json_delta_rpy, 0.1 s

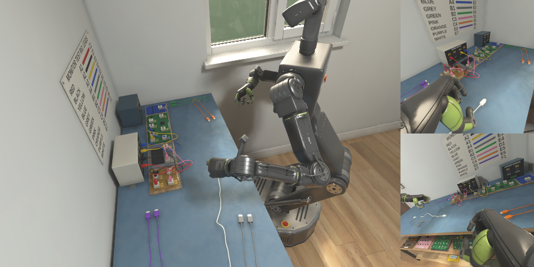R 275 1 134, -49 72 -50, 82 57 0, 9, tips 18 30 106, 18 64 108, 7 43 74, -10 40 66, -21 39 59. L 205 470 137, 11 -50 -86, -98 -19 -2, 15, tips 18 -25 107, 18 -68 108, 6 -43 74, -10 -40 66, -22 -39 59. Base. Camera -95 1071 898, 41 -64 -65, -88 -48 -9

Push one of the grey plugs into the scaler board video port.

{"right": {"position": {"x": -0.3, "y": -0.2, "z": 0.1}, "grip": 0.10}, "left": {"position": {"x": -21.9, "y": 15.5, "z": -10.3}, "rotation": {"roll": -0.2, "pitch": -0.1, "yaw": 1.7}}}
